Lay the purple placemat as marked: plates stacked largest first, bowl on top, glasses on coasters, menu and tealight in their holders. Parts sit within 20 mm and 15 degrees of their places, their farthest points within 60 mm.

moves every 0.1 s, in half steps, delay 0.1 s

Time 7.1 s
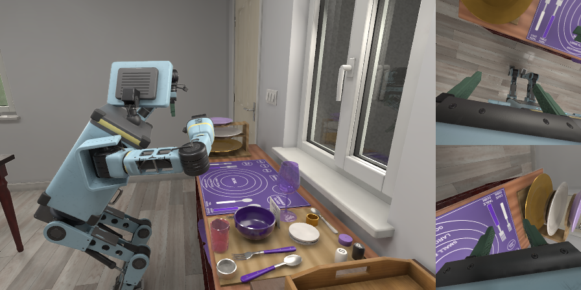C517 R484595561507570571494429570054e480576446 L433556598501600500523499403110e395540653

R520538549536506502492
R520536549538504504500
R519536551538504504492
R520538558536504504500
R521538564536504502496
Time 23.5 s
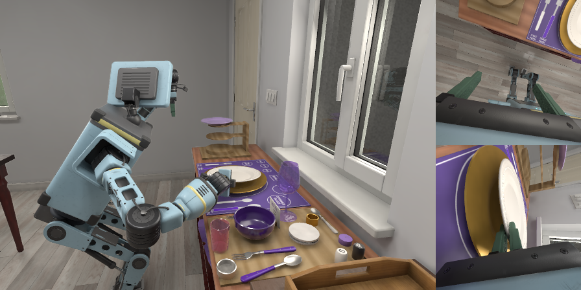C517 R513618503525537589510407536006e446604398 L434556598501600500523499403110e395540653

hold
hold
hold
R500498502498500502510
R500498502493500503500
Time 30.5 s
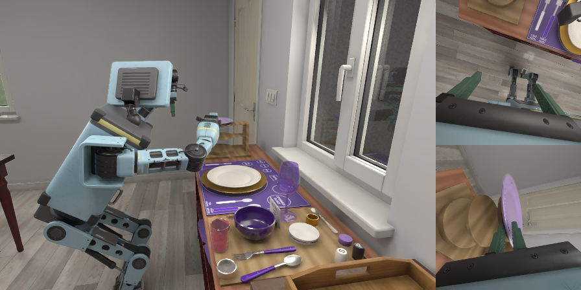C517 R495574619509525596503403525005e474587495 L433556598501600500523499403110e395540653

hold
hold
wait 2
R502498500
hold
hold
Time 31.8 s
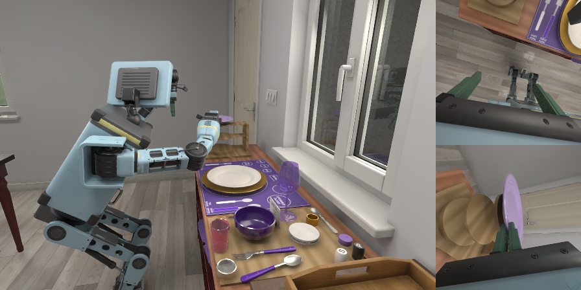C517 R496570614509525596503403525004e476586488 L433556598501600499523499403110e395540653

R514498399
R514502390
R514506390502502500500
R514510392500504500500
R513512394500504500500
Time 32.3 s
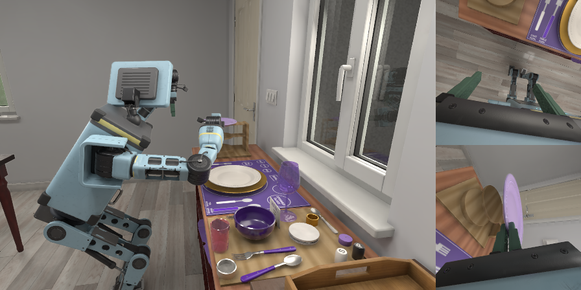C517 R501571586511525596504403525004e480592462 L433556598501600499523499403110e395540653

R514516392500506502500
R514520392500508502500
R511526394498510502500
R513534396498510502500
R512540398498514502500e462512403
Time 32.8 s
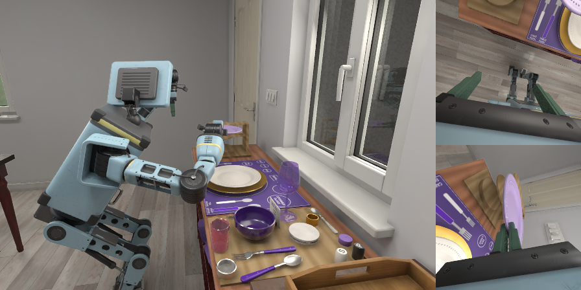C517 R504577557518529594507404528004e475597436 L433556598501600499523499403110e395540653

R510546400496516501500
R508552401496518501500
R509560406496520501500
R508562410496522501500
R507564411498522500500
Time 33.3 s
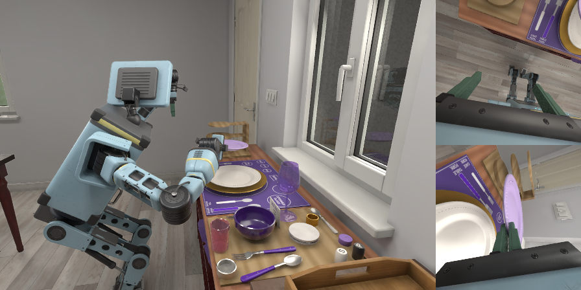C517 R508592530533534588514406531004e461600412 L434556598501600499523499403110e395540653

R507566415498520500500
R507568422498518500500
R506562444500514500500
R503554468502508498500
R501542488e484506490
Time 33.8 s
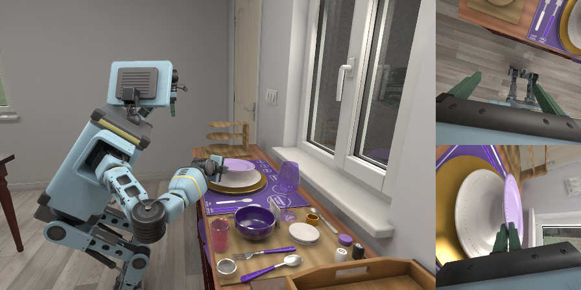C517 R510610510547537580520407531004e447602398 L433556598501600500523499403110e395540653

R499530496
R500514500
hold
hold
hold
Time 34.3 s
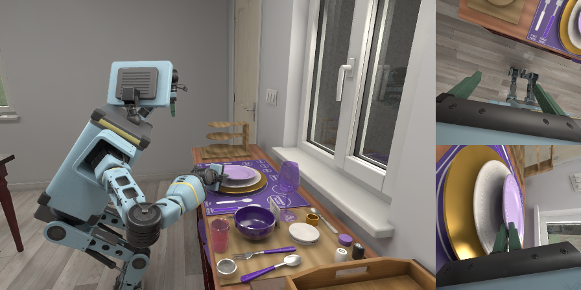C517 R510616510548536580519407531004e446603398 L433556598501600500523499403110e395540653

R500498500498500502510
R500498500493500503512
R500498502488500506500
R500502502483500511506
R502504500476500515500
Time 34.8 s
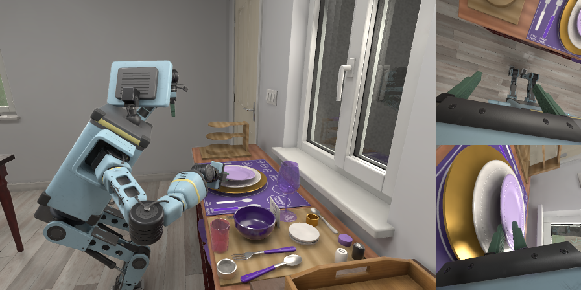C517 R510616510546546576524411539023e450601400 L433556598501600500523499403110e395540653

R502504500472500516505
R502502502472500516500
R500502498476500515500
R494498490481500512500
R488496481486500509500
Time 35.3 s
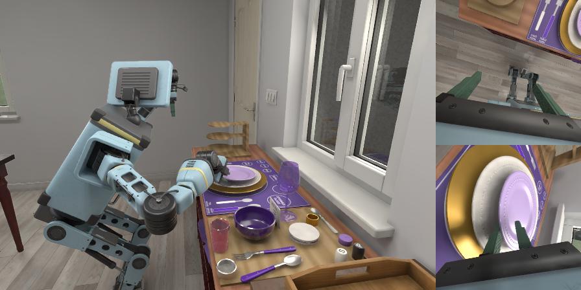C517 R510617509537568563536427559028e458598406 L434556598501600500523499403110e395540653

R483486474493500505500
R482476469496500501500
R487460477496500501500
R492452488493500505503
R497450493486498509503
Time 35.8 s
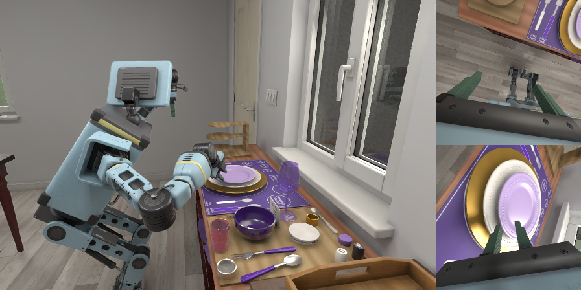C517 R506608503535574558538432563031e457593404 L433556598501600500523499403110e395540653

R497456495477498511500
R497460495472498514500e543460544
R497464495470496516500e544456551
R497468493470496514500e538460549
R495472493473496512500e531464544
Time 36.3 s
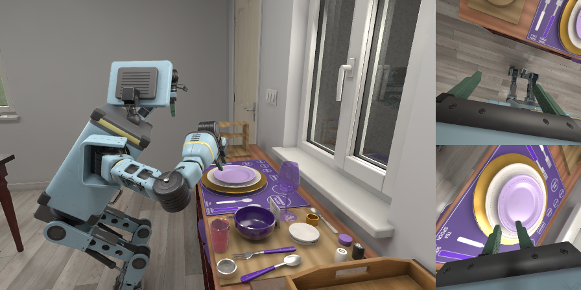C517 R505598501523589538543455579031e467583415 L433556598501600500523499403110e395539653

R497478495479498512500
R498486498486498507500
R498494500
R500498500
hold
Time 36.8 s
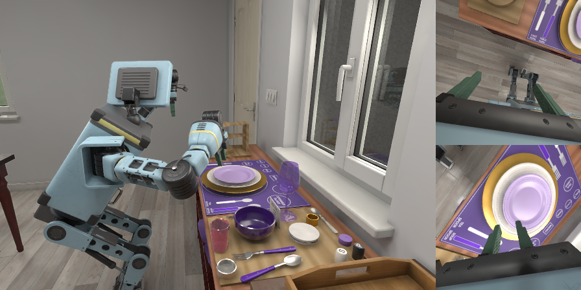C517 R504594501517594528543467584031e471578421 L433556598501600500523499403110e395540653

hold
hold
hold
R500502500
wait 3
R500502500
L500496498
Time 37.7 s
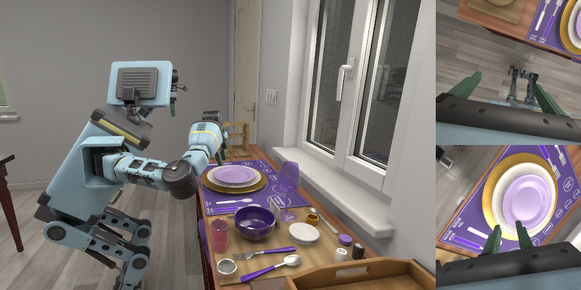C517 R504594501518594528543467584031e471579421 L433556598501600500523499403110e395540653

Re498494500 L500490498e498490500
Re497488497 L498484500e494482499
Re495488497 L498480502e494478501
R500504500e493488496 L500476502e494474499
Re493484496 L502472500e494470499
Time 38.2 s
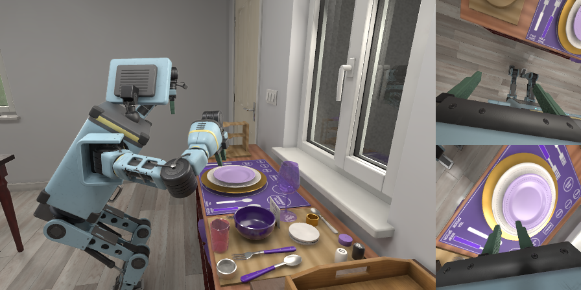C517 R504594501518594528543467584031e469576420 L433551598501600499523499403110e394535653

Re493482494 L500470500e497468497
Re491480494 L500466500e497466497
R498502500e491480494 L500462500e495462497
Re491480496 L500460500e495460497
Re491478496 L500460500e495460497
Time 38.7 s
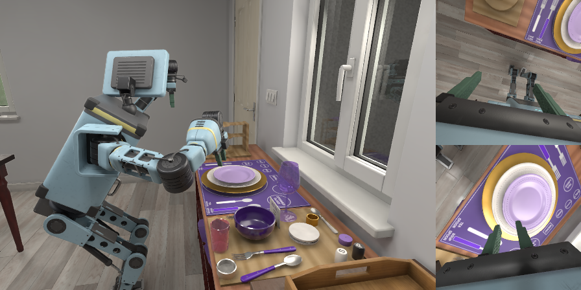C517 R504595501518594528543467584031e467571418 L433541598501600499523499403110e393525652

Re491476496 L500458500e495460497
Re491476496 L500456500e497460495
R500502500500500502500e491476496 L500456500500500498500e497458495
R500500500e491476496 L500456498e495458497
Re491476496 L500458500e497458497
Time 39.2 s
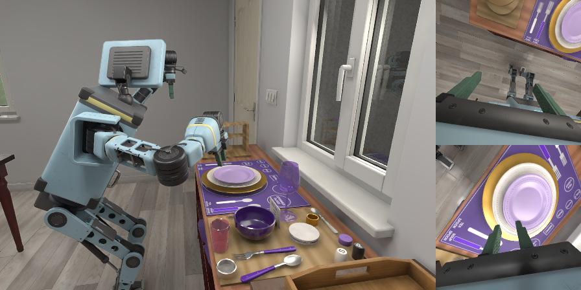C517 R504595501517594528544467584031e465564417 L433529598502600500523499403110e392513650

Re489474495 L500462500e497458497
Re489472495 L500464500e494458499
R498500500e489472495 L500466500e494460499
R498500500e490474498 L500468500e496466499
Re492480498 L500474500e498472498
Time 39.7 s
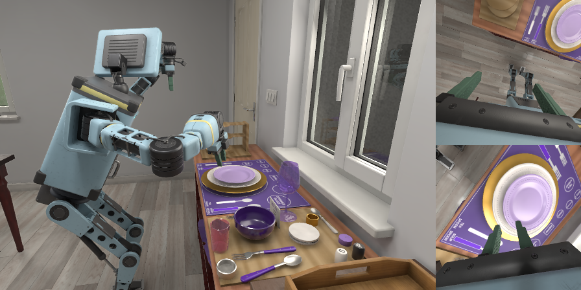C517 R504595501517594528544467584031e462557417 L433519598501600500523499403110e390502650

R500500500e494484499 L502478500e498476498
R500498500e494486499 L502482500e498480498
R500496500e496488499 L500486500e500486498
Re498492500 L500492500500500502500e500492498
hold
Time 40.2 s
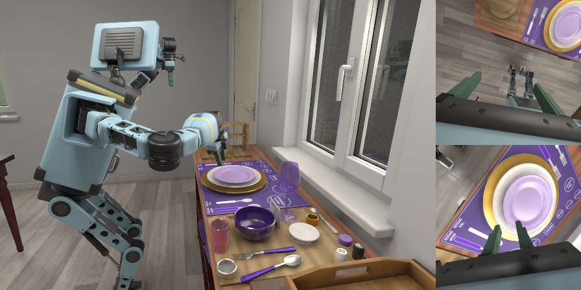C517 R504595501517594528544467584031e461553417 L433515598501600499523499403110e390498650

hold
hold
B503499501
B513497503
B528495506
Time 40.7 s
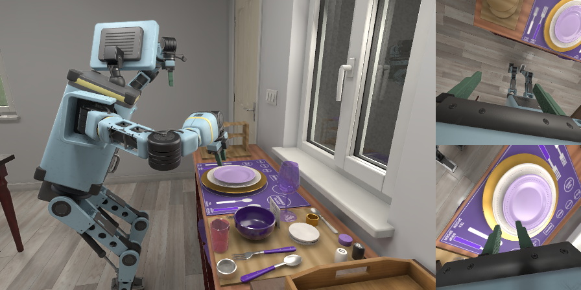C517 R506594501517594528543467584031e463553417 L434515598501600499523499403110e392498650

R508504500500500500500 B542493508
B552491510
B556490512
B553490512
B545491510
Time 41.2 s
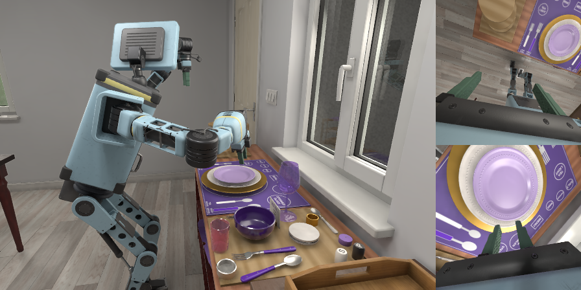C517 R535595509516594529540467585031e494553423 L460515603500600499527499404110e414498652

B535493507
B520496504
hold
hold
hold
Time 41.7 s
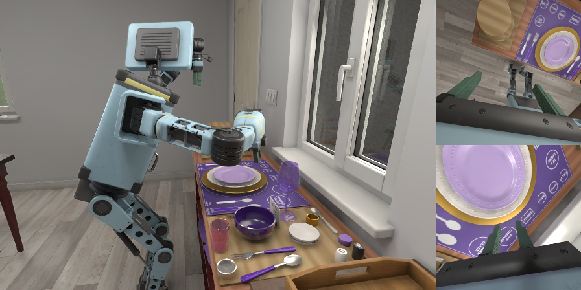C517 R545595511515594529539467586031e506553425 L468515604500600499528499404110e422498654

hold
hold
hold
hold
hold
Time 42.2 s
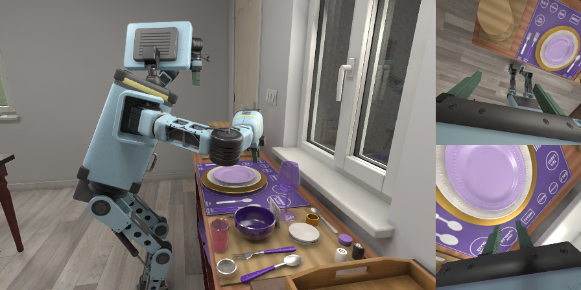C517 R544594511516594529539467586031e506553425 L468515604500600499528499404110e422498654

hold
L502500500
R499500494
R497502477496500501500
R494506456493500505500
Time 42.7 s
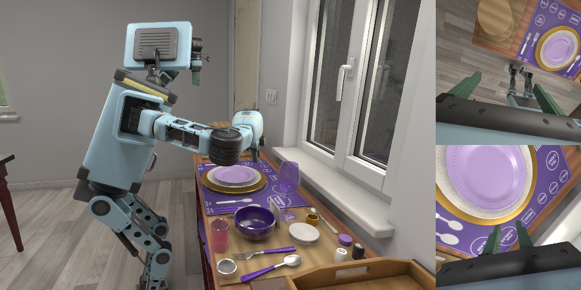C517 R544595509515595528539468586031e505553423 L468515604500600499528499404110e422498653

R491510430488498506500
R487512409486498507500
R486514398484498509500
R485516394482498508500
R485516394482498508500
